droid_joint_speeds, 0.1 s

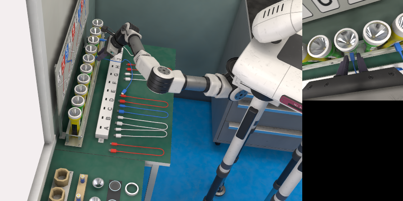R joints -53 106 97 98 112 71 100, 879 103 907, 53 28 -80, 47 -88 0, 24. Torso joints 562. Base. Camera 23 1297 2285, 28 -60 -75, -84 -53 12

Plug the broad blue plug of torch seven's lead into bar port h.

[-0.04, 0.07, -0.06, 0.09, -0.06, 0.05, -0.03, 0.78, 0.001, 0.000, 0.000, 0.00]
